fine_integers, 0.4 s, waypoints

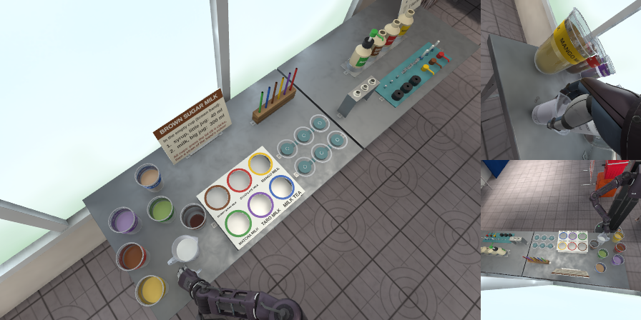R 465 -168 68, 12 -18 -98, 70 71 -4, 40, tips 12 17 107, 21 68 106, 2 70 105, -10 80 102, -24 80 90. Base. Camera 418 -322 1186, 34 -18 -93, -42 -91 2
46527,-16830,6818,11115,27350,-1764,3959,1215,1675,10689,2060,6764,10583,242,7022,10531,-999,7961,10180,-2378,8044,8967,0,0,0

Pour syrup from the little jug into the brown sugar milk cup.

46568,-16851,9548,11121,27323,-1859,2552,1185,3187,10443,1958,6154,10595,270,6269,10403,-1003,7988,10203,-2374,8037,8978,21,32,0
